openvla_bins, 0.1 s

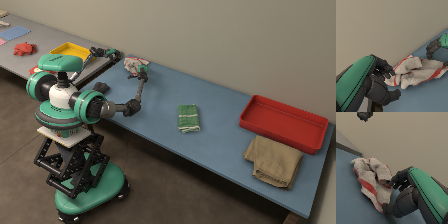R -219 -328 2202, -5 13 99, -7 -99 13, 43, tips 15 18 125, 21 77 125, 4 77 126, -13 78 121, -28 79 109. L -405 -420 2148, 33 51 80, -58 78 -25, 35, tips 15 -22 124, 21 -72 125, 4 -72 125, -12 -73 122, -27 -74 109. Base. Camera 1296, -3 -73 -68

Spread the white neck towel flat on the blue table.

130 132 124 126 129 129 148 128 128 128 128 128 128 128 128 128 128 128 128 128 128 128 128 128 128 128 128 128 94 128 128 128 128 128 128 128 128 128 128 128 128 128 128 128 128 128 128
